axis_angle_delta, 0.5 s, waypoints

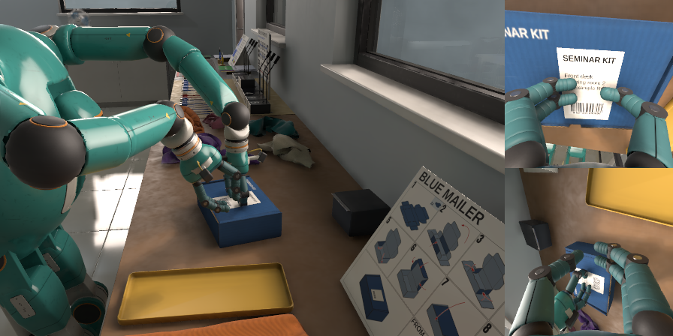R 487 -195 159, 52 11 -85, -83 -18 -53, 15, tips 0 -17 145, 12 16 147, -12 16 147. L 524 -25 69, 1 0 -100, 21 -98 0, 30, tips 0 24 129, 12 -24 130, -12 -23 130. Base. Camera 427 -1025 576, 13 92 -38, 99 -14 0

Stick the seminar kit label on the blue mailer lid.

right position: 0.4 -0.6 0.1; rotation: -0.27 0.94 0.21 0.2; thumb: 0.0 0.1 0.0; index: 0.0 0.0 0.0; middle: 0.0 0.0 0.0
left position: -1.9 -0.4 0.8; rotation: -0.18 0.96 -0.20 0.5; gripper: 2.4; thumb: 0.0 -0.2 0.0; index: 0.0 0.3 -0.1; middle: 0.0 0.2 0.0
base: 0.0 0.0 0.0
